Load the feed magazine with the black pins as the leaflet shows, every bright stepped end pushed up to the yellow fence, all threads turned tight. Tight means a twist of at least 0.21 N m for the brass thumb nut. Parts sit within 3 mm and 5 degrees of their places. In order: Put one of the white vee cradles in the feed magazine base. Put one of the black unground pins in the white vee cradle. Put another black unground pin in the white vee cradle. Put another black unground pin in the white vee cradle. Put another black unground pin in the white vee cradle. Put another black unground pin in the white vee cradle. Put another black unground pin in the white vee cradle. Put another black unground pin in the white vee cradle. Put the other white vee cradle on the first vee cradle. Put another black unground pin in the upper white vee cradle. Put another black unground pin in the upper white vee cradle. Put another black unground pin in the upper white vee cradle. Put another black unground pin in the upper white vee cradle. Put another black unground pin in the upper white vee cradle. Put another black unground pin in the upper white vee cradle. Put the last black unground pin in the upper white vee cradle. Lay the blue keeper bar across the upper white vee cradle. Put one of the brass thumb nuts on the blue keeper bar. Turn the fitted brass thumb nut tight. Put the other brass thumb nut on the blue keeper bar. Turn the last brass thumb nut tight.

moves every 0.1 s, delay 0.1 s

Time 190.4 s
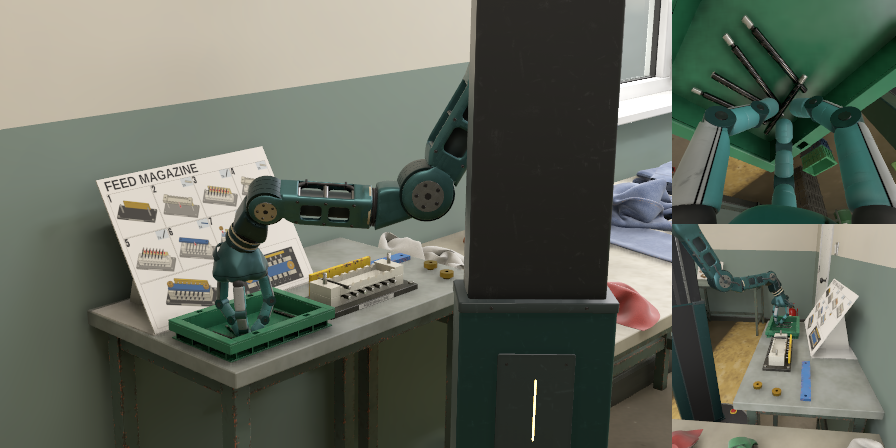C515 R456667692508600495584491447014t500484653i514508652m487508652e533604687

R494501504
R495500503
R497498502
R499495501
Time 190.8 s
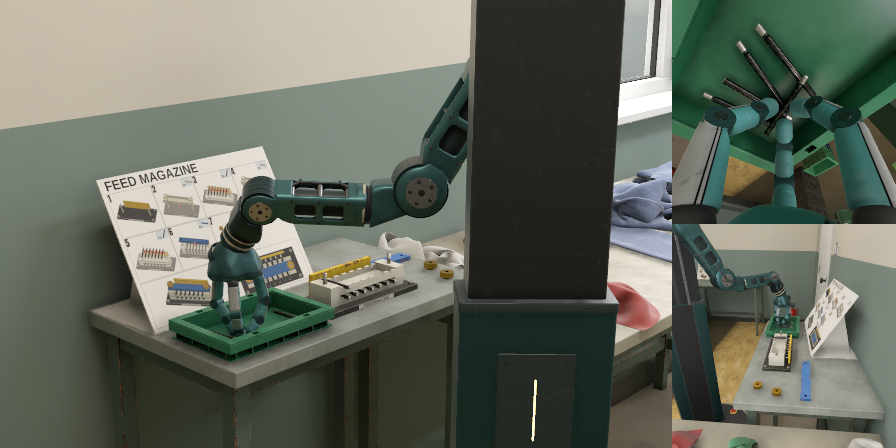C515 R454667693508600495584491447014t500484653i514508652m487508652e530602688

R501490500
R501486500
R501486500
R501491500
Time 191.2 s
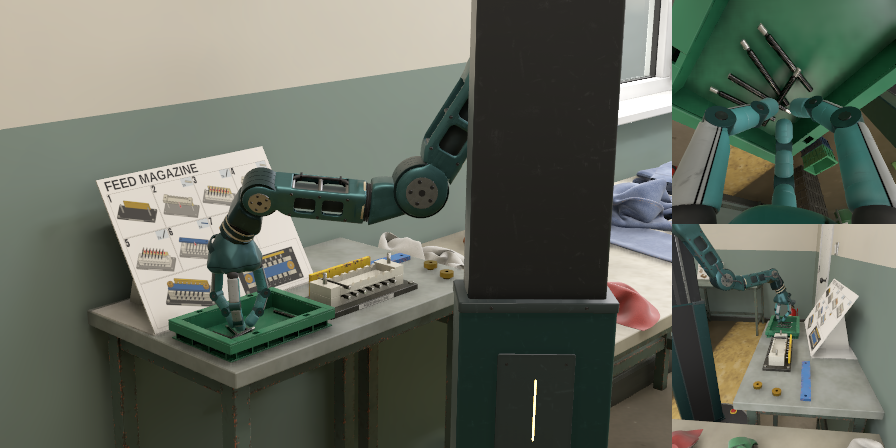C515 R454662693507600495584491447014t500484653i514508652m487508652e531602688

R501496500
R500499500
hold
hold
R500499499501500502500
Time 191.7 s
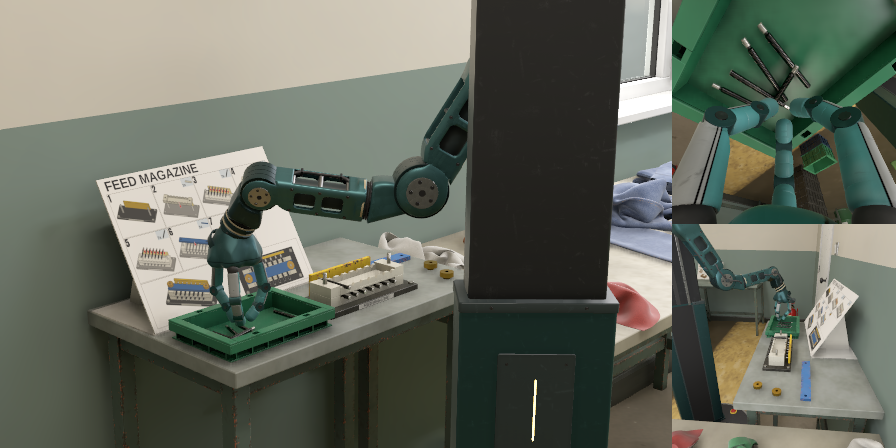C515 R454661693508600495584491447014t500484653i514508652m487508652e531602688

R501499499503500504500
R501499498504500505500
R501498499504500506500
R501498498503500506500
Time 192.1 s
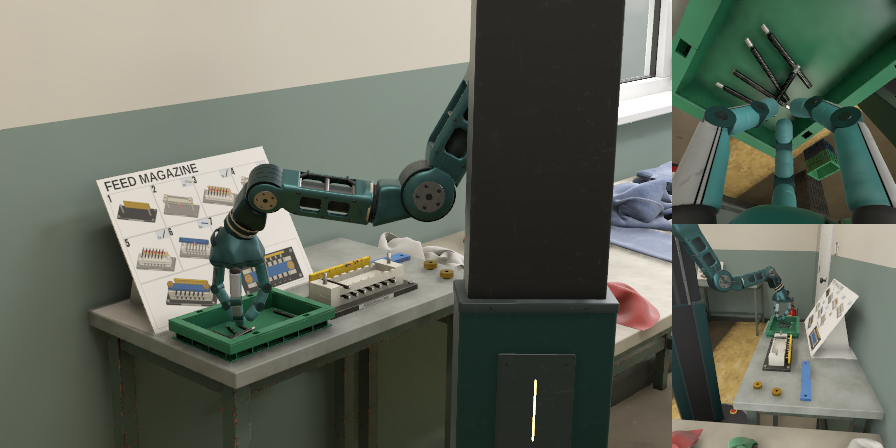C515 R454660693502600499585498447014t500484653i514508652m487508652e533604687

R501499499503500505500
hold
hold
hold
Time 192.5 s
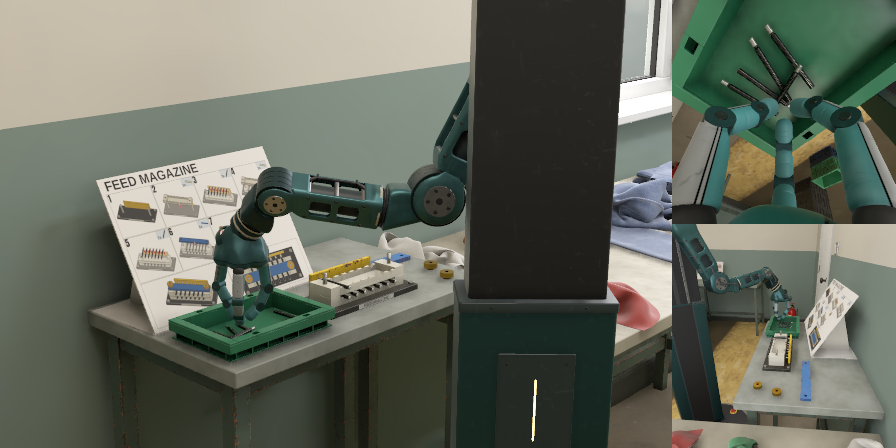C515 R454660693496600502585504447014t500484653i514508652m487508652e537606686

R500503500
R500507500
R500512501
R499515501
R499514501
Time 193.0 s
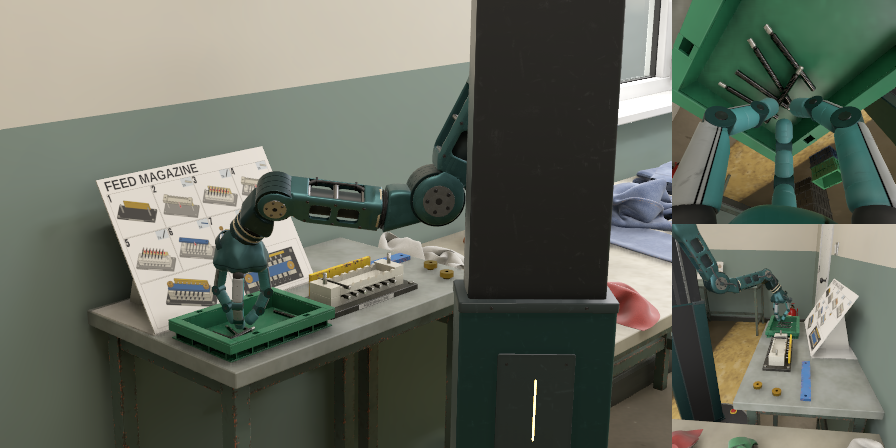C515 R454663693497600502585504447014t500484653i514508652m487508652e537605686

R500511500
R500508500
R500506500
R500503500
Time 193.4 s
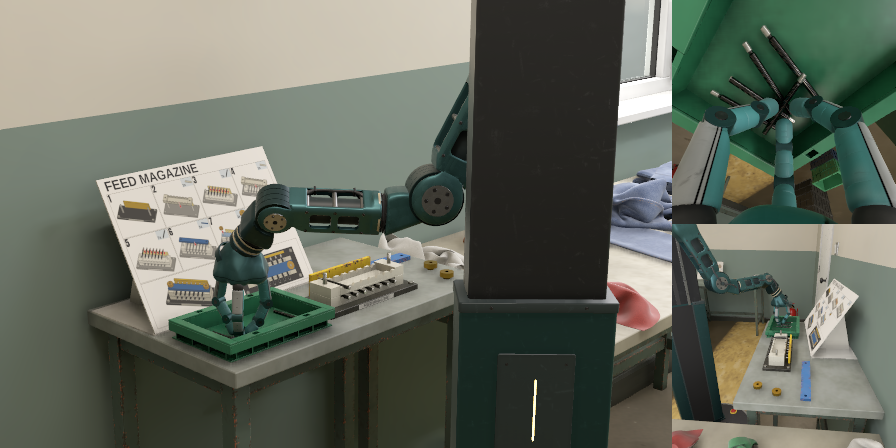C515 R454667693497600502585504447014t500484653i514508652m487507652e537605686

R501503500
hold
Rm498501501
hold
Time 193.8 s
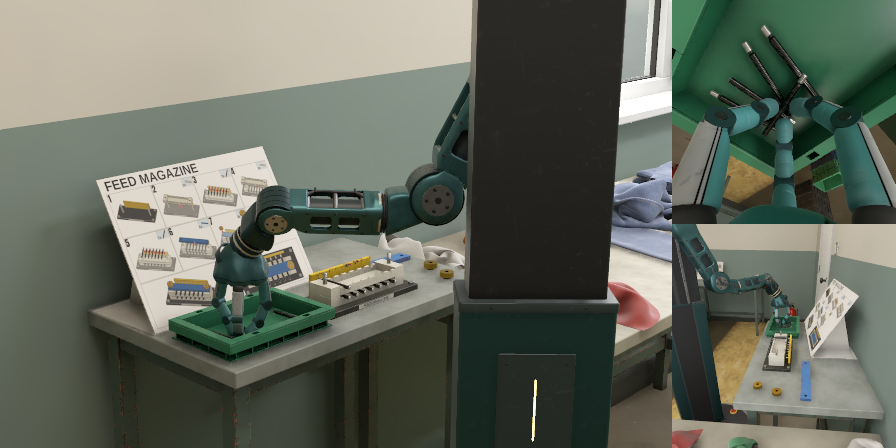C515 R454668693496600502585504447013t500485653i514508652m488507652e536605686

Rm498501502
Rt500503500i498499500m500500501
Rt500503499i497498499m501499500
Rt500506497i493496496m506497497
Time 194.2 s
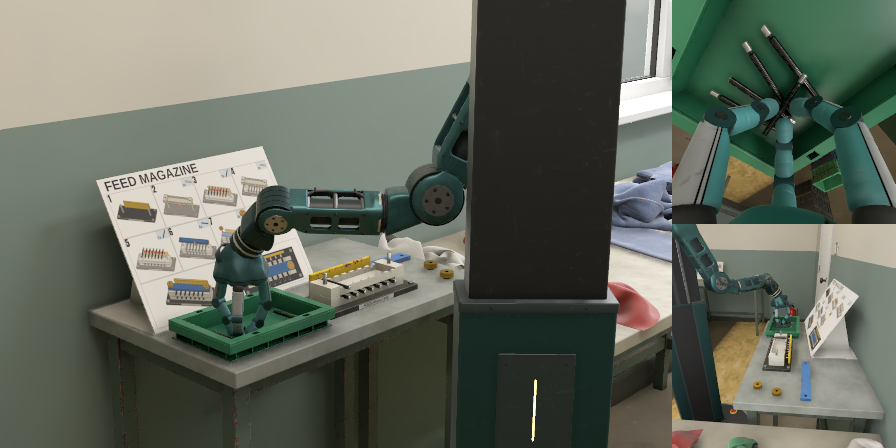C515 R454668693496600502585505447013t500485653i513508652m488507652e536605686

Rt500508496i490494494m509495495
R500503500t500505498i495497497m505497498
Ri497498499
R501502500
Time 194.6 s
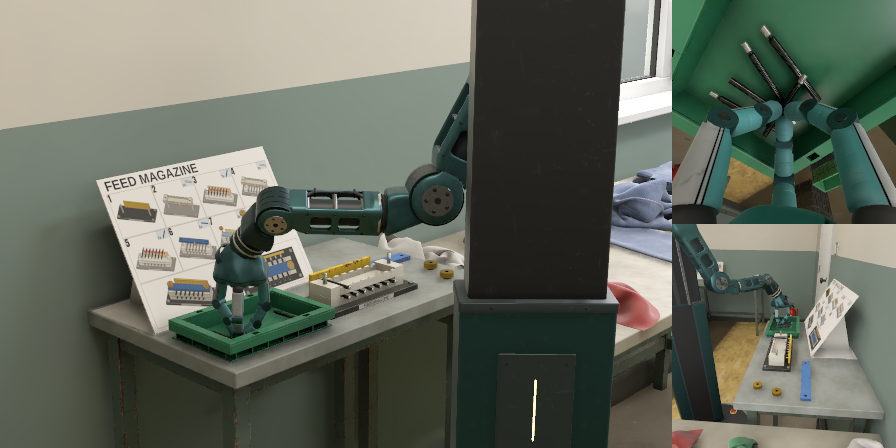C515 R454668693496600502585504447003t500489651i508505650m492505650e536605686

hold
hold
R501501500
R501499500
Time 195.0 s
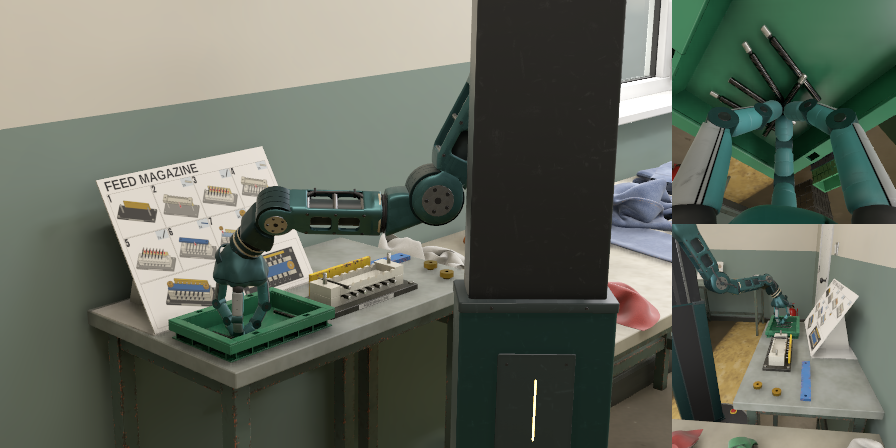C515 R454668693496600502585505447003t500489651i508505650m492505650e536605686

R501495500
R500490500
R500484500
R500481500
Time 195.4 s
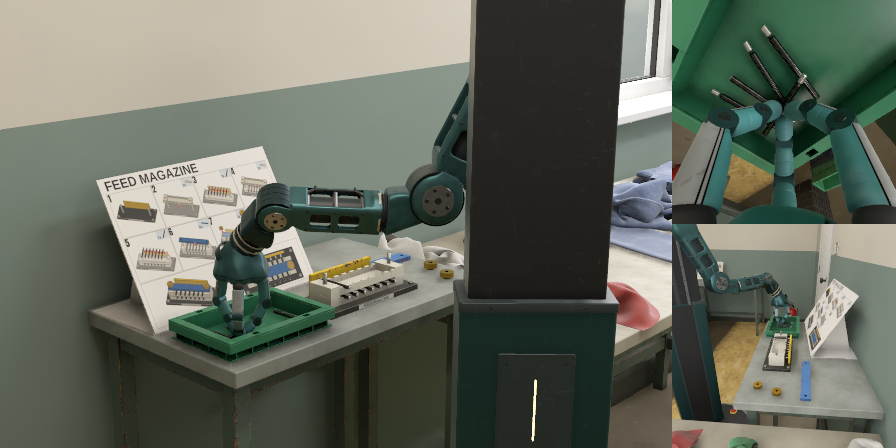C515 R454666693497600502585504447003t500488652i508505650m492504650e537605686

R500483500
R500488500
R500494500
hold
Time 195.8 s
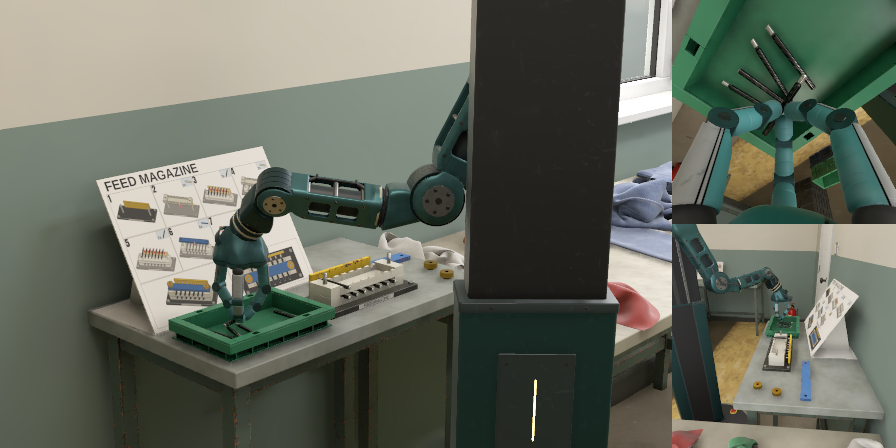C515 R454660693496600502585504447003t500488652i508505650m492505650e537605686

hold
R502498502498503501500
R504496505497506502500
R508492509494510502500
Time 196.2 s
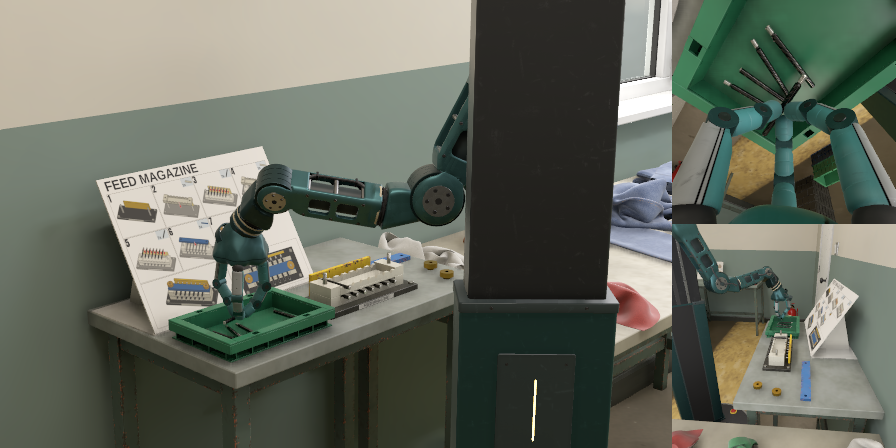C515 R454658694496600501583504445003t500488652i508505650m492504650e537605687

R511489513492514503500
R514487517490519503500
R516487519488523502500
R516488519485526501500
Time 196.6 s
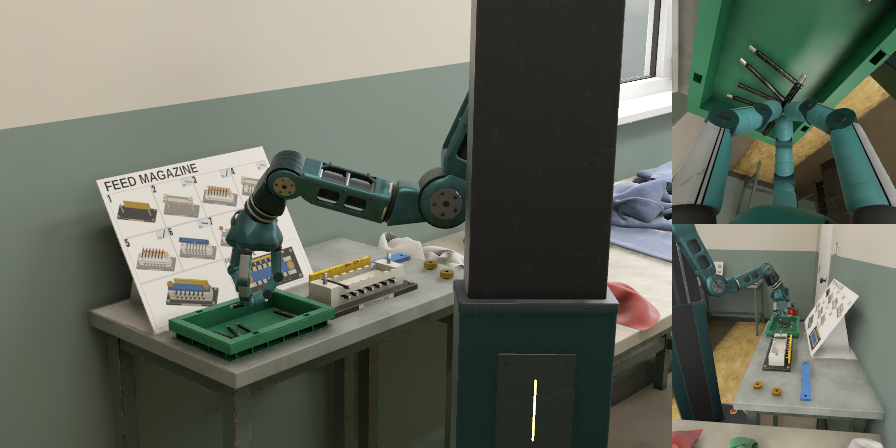C515 R459654699491599490569499428003t500488652i508505650m492504650e541607689

R515491518484529500500
R515494518483531498500
R515495518482533498500
R515495518481536498500
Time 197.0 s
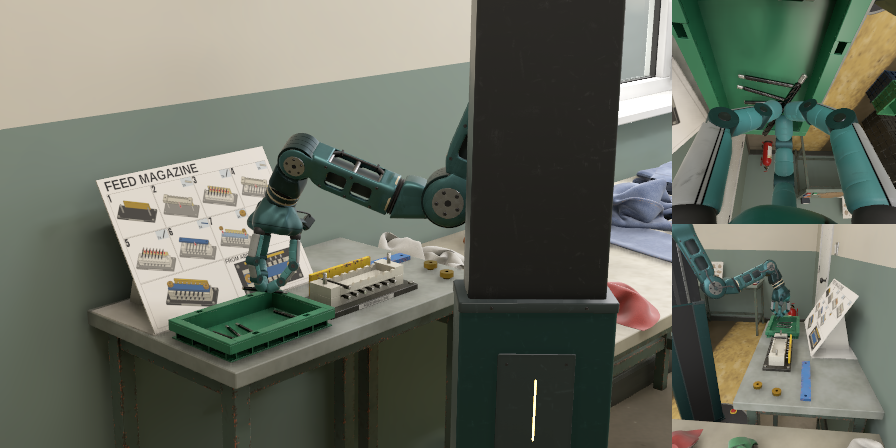C515 R465650706483595473534480408003t500488652i508505650m492504650e544608693

R515496517481537499500
R516496517481538499500
R517497516482539500500
R517497516483540501500
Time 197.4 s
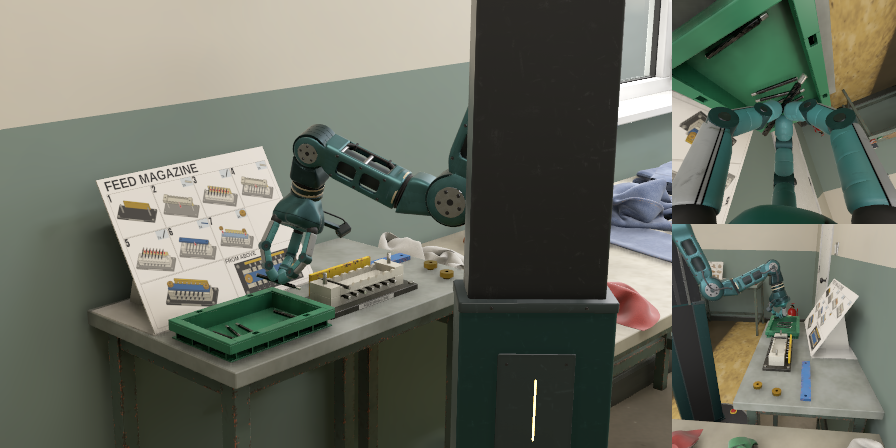C515 R471648713465586462484454413003t500488652i508505650m492504650e547609697

R517498516484541501500
R518499517485541501500
R518500517486541502500
R518501517486541503500
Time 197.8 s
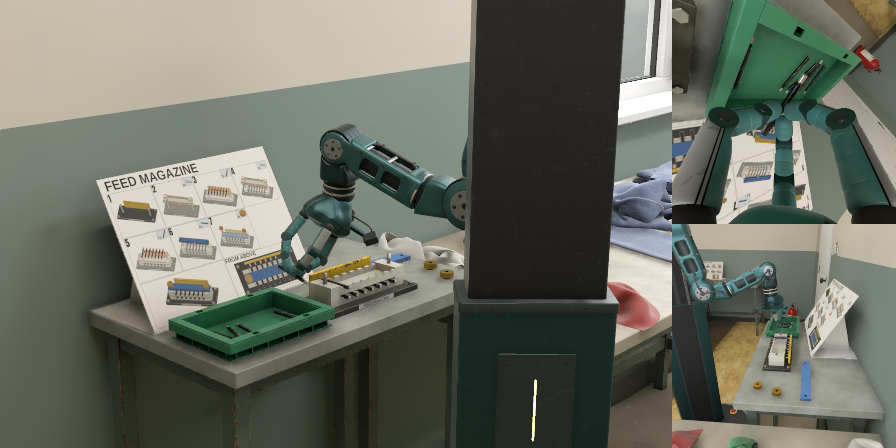C515 R477647720443577470443437447003t500488652i508505650m492504650e555611697

R518501516487540503500
R518500516487540503500
R517500516488540503500
R517500516488540503500
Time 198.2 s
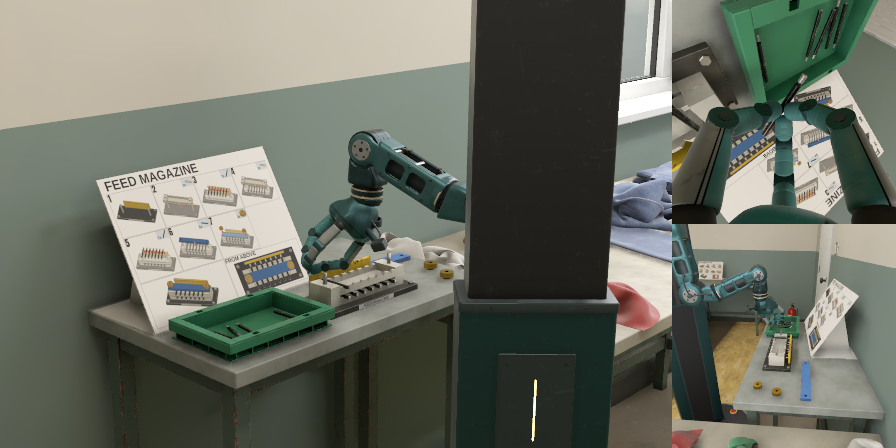C515 R484647727429570494430429498003t500488652i508505650m492504650e564612694

R517500516488539503500
R517500516488538504500
R516501517488538504500
R516500517487537503500
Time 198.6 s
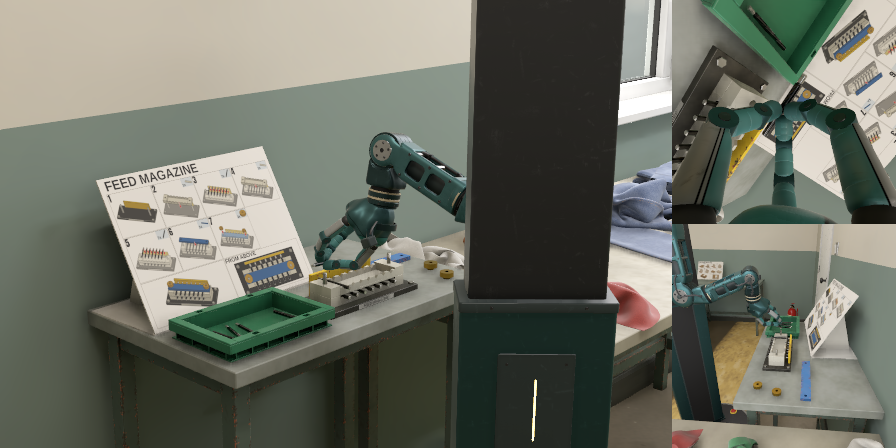C515 R491647734430568522445429545003t500488652i508505650m492504650e570613690

R516500517486537502500
R516500517486536502500
R516500517486535502500
R516499517486533501500
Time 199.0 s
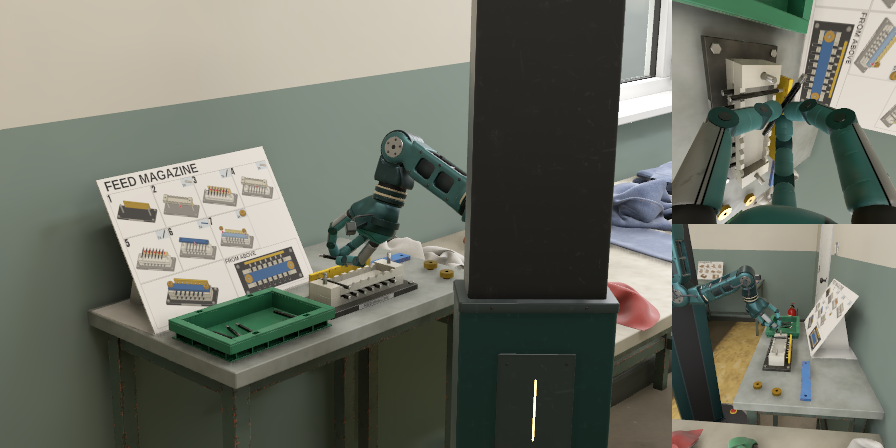C515 R498648742445572541480441578003t500488652i508505650m492504650e573613688

R516499518486532501500
R516499518487531500500
R516500518487530500500
R516499518487528499500
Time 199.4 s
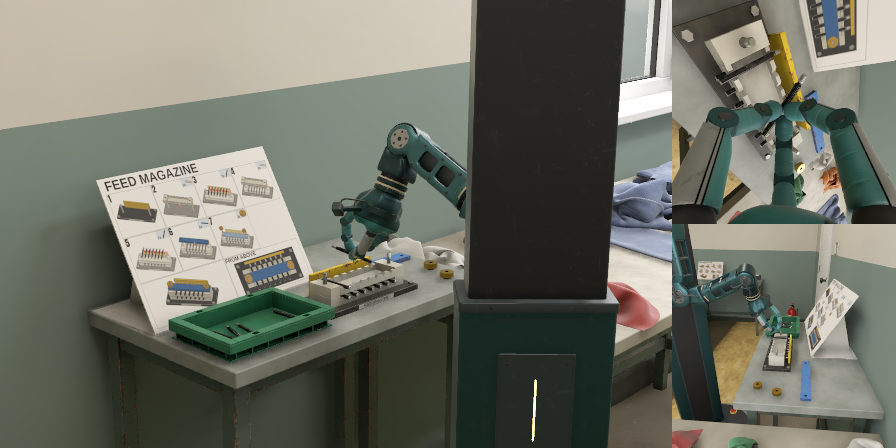C515 R505648749465581547519457588003t500488652i508505650m492505650e571613689

R516499519487526499500
R516500519487524498500
R516502519488522497500
R514506520488520495500
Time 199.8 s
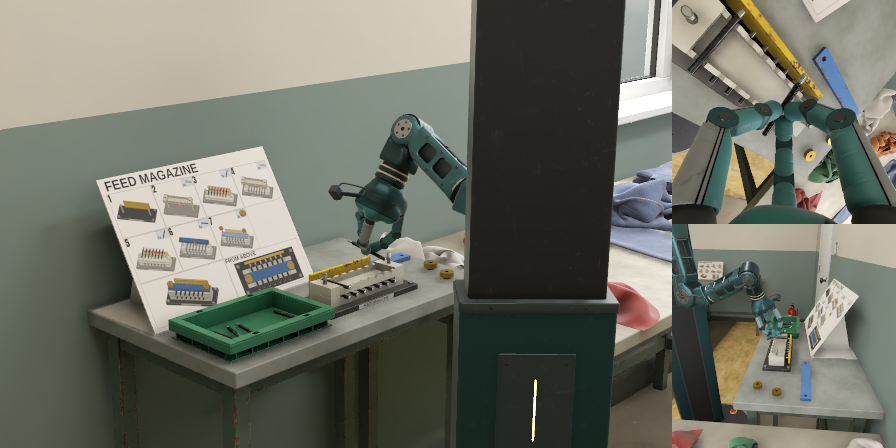C515 R512648757482590541550473582003t500488652i508505650m492505650e567613695

R512511519487518494500
R509516518486514493500
R507518515486511492500
R504516511487508492500
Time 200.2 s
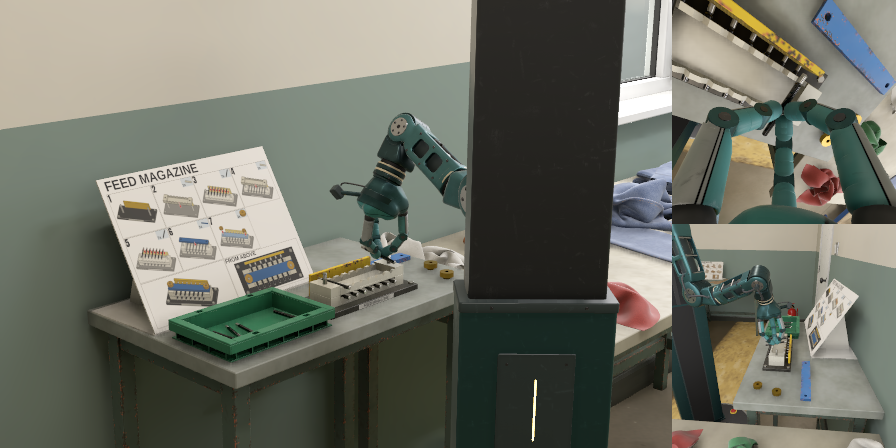C515 R518653764499597525566482573003t500488652i508505650m492505650e562611705

R501513507490505493500
R499510504493502495500
R498507502495501496500
R498503502
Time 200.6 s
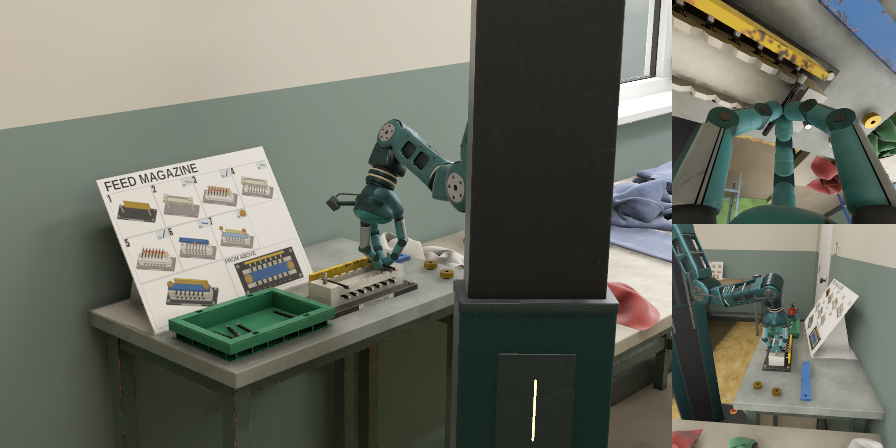C515 R518658766509599511569486571003t500488652i508505650m492504650e558608714

R498501502
hold
R499500501
hold
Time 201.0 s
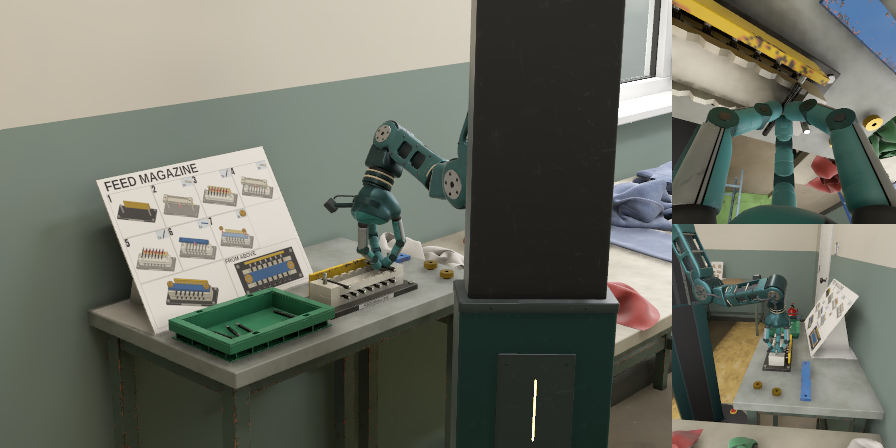C515 R518659767510599510569486571003t500488652i508505650m492504650e556607716

hold
Rm502499499
Rt500502499i500500499m500500499
Rt500498500i504502501m496502501
Rt500495501i506504502m494504502
Rt500495501i506503502m494504502
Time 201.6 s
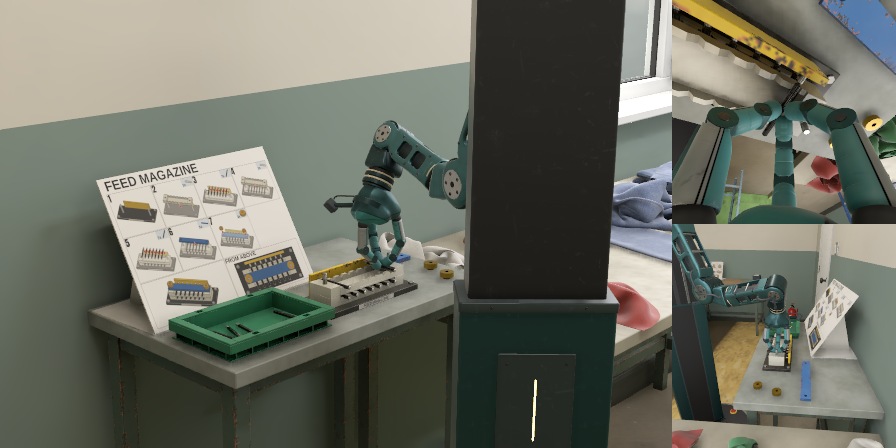C515 R518659767510599510569486571005t500488652i509505650m491505650e556607716

Rm495503502
Rt500499500i504502502m495503502
R501500501i504502502
R501498500
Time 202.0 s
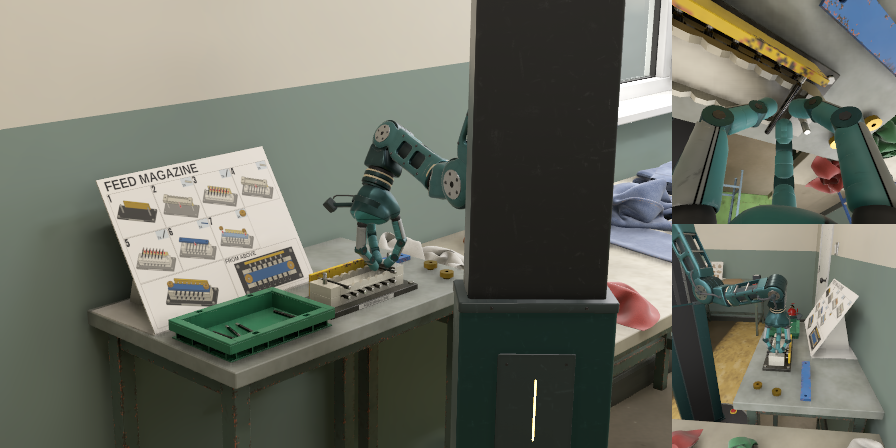C515 R517659767510599510569486571014t500483653i513507652m487507652e556607716

R500494500502500502500i504502502m496502502
R498490497504499503500m496502501
R493485491504500504500i499500500m501500500
R486481483503500503500m502499499
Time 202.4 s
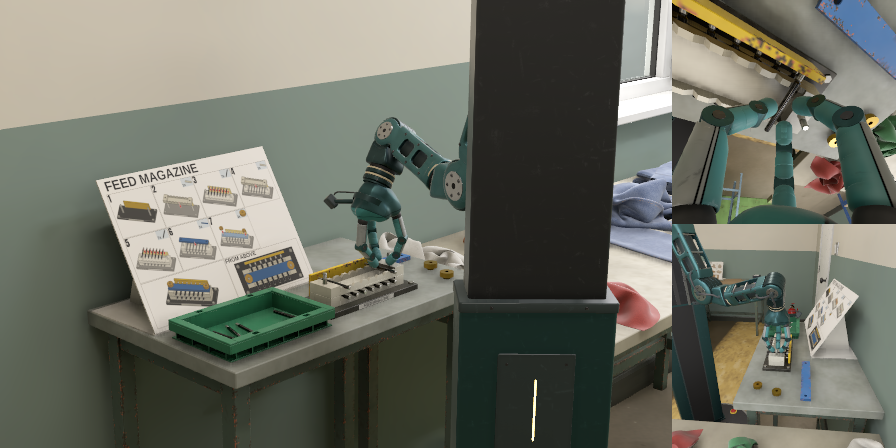C515 R517657766508599513569485570020t500483652i516509653m483510653e557608715

R477482475501501503500i498499499
R469486469498502502500
R464494464495503501500
R462499462493503500500
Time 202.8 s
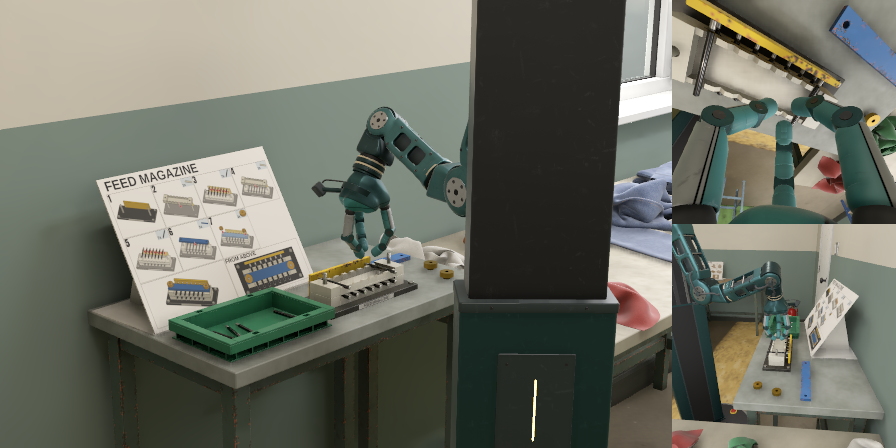C515 R508650757504599514571487569017t500483652i515509653m485509653e556609710

R461503461493503500500
R461504461494503501500
R462505460495503502500
R462504460496503504500
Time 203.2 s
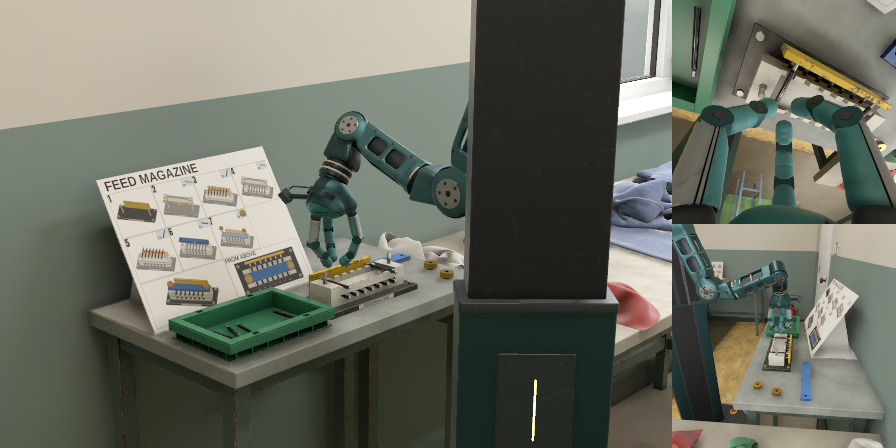C515 R493650741505600506574493567017t500483652i515508653m485509652e551608707

R462504460497503504500
R462504461497503504500
R462505462497503504500
R464507463497503504500
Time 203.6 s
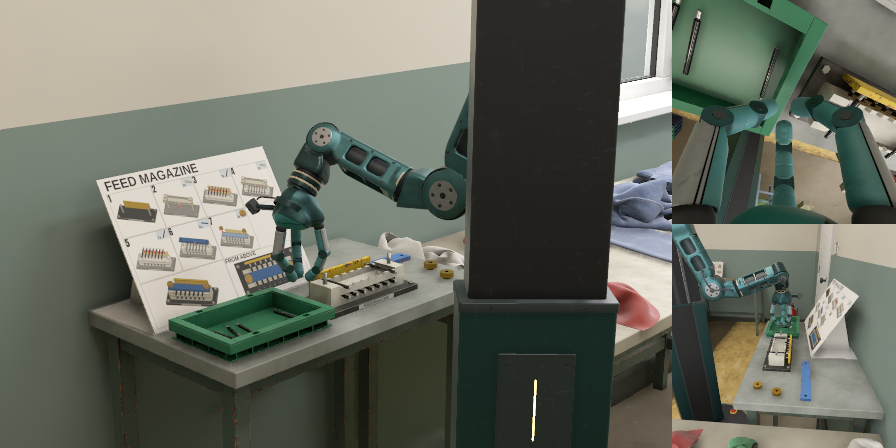C515 R477652724501600501577499564017t500483652i515508653m485509652e546608703

R467509467498502503500
R471511471498501502500
R477512477499501502500
R483512482
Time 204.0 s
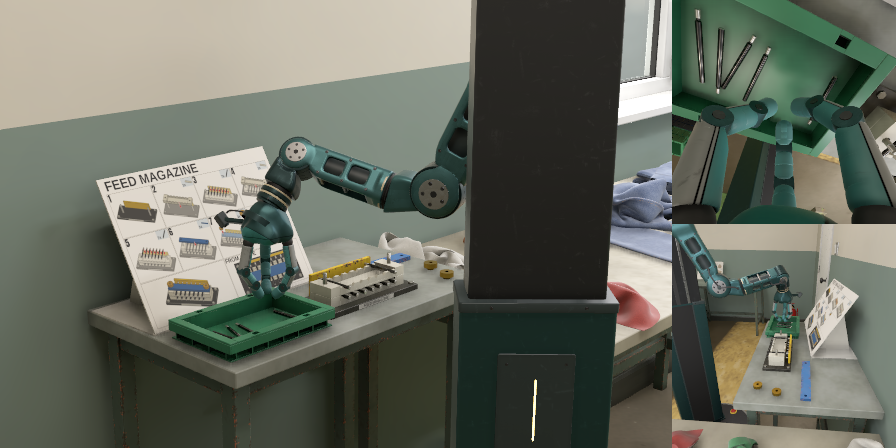C515 R463656710498600498579503562017t500483652i515508653m485509652e540606700

R489510488
R493506493
hold
hold
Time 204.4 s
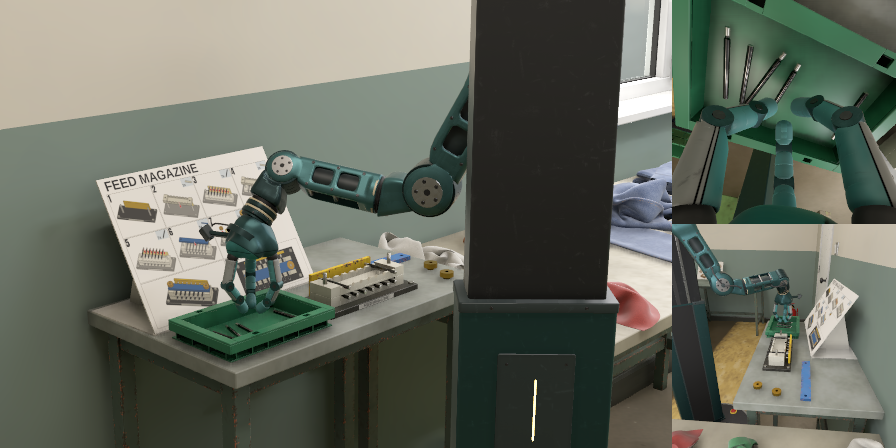C515 R458660705497600497579504561017t500483652i515508653m485509652e537605699

R500500500
hold
Rt500501500i499499500m502499500
R500503500t500503499i496497498m504498498
R500508500t500501500i499499500m501499500
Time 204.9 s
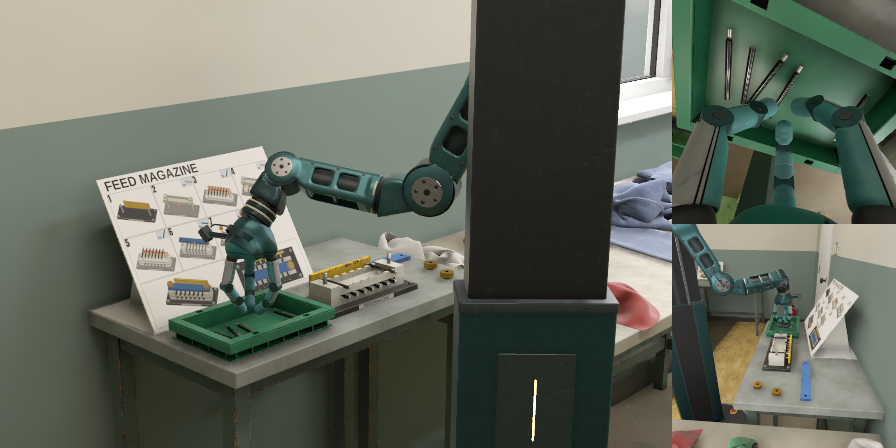C515 R457660704497600497579504561017t500483652i514508653m485508652e537605699

R501514500
R501518500500499500500
R500517500
R500513500
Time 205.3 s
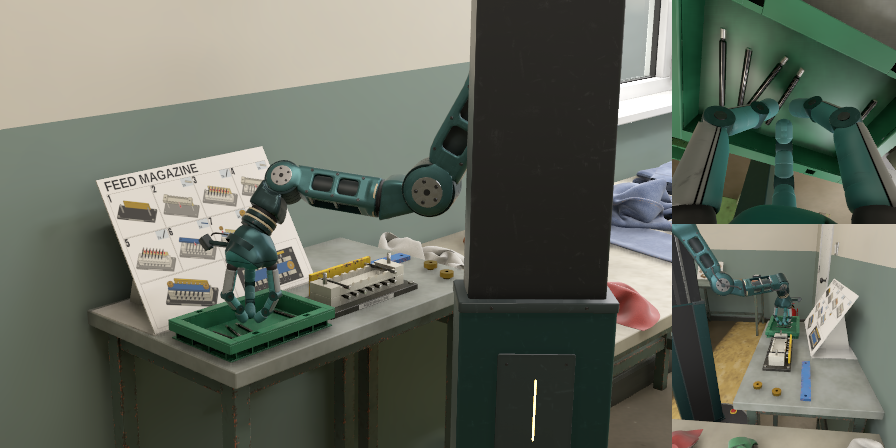C515 R457665704497600497579504561014t500485652i513507652m487508652e537605699

R500509500
R500507500
R500504500
R501504500
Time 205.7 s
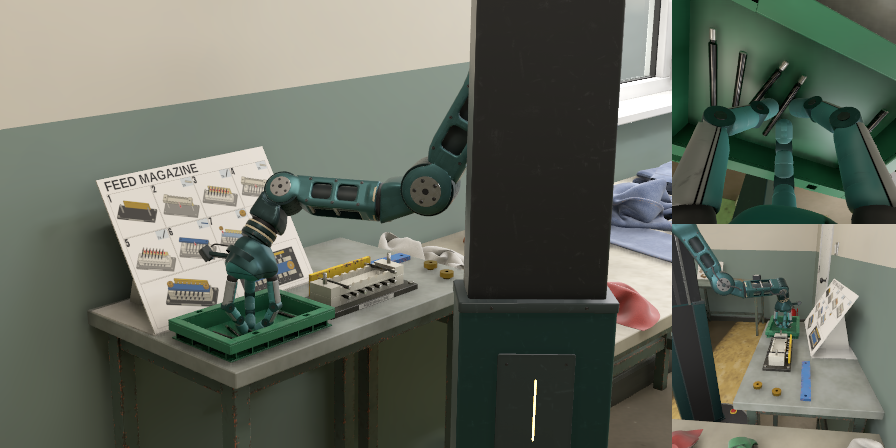C515 R457669704497600497579504562014t500485652i513507652m487508652e536604699

hold
hold
hold
Rt500504498i496498498m504498498
Rt500507497i492495496m508495496
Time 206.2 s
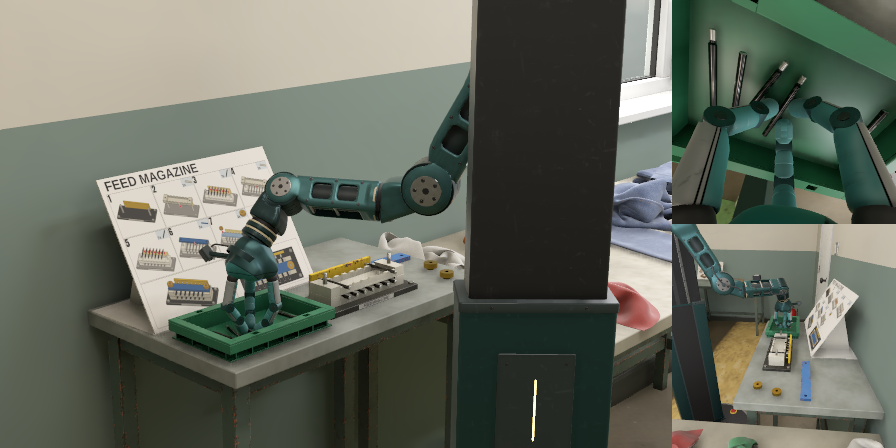C515 R457669705496600497579505562013t500485652i513507652m487507652e536604699

Rt500507497i491495496m508495496
Rt500502499i497498499m503498499
hold
hold
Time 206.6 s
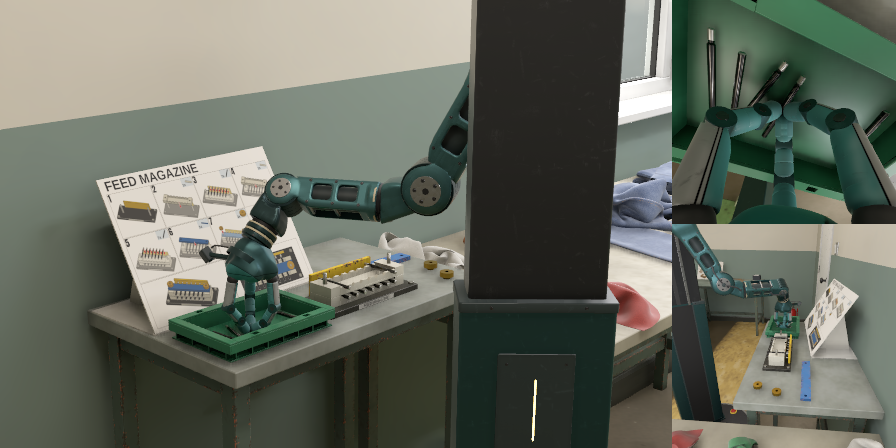C515 R457670705496600497579505562003t500488651i508504650m492505650e536604699

Rt500503499i498499499
hold
hold
R500500499
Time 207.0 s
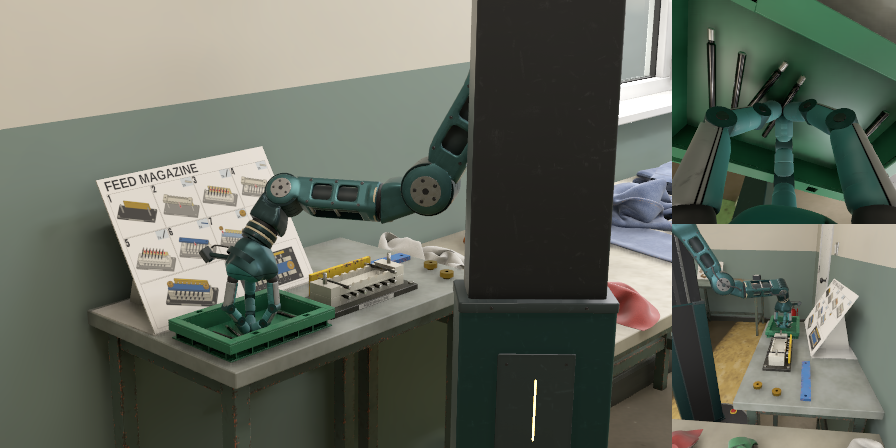C515 R457670705496600497579505562003t500488651i508504650m492505650e536604699

R500498499
R500493500
R500487500
R501481500
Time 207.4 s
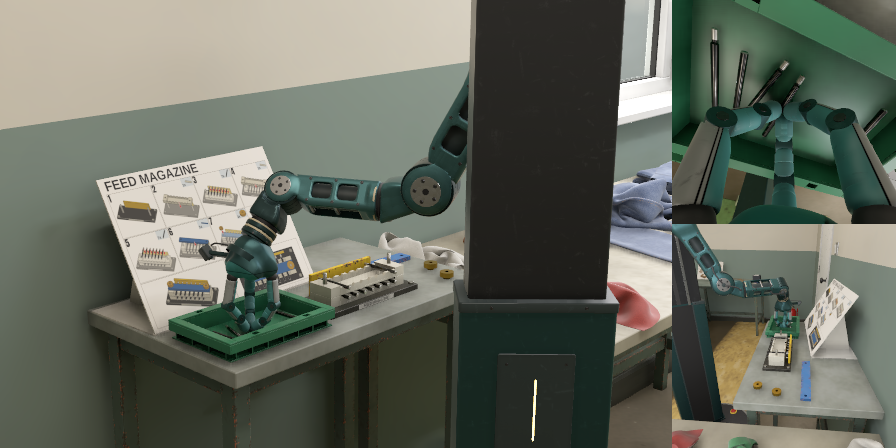C515 R457668704496600497579504562003t500488651i508504650m492505650e536605699

R501478500
R500481500
R500486500
R500493500
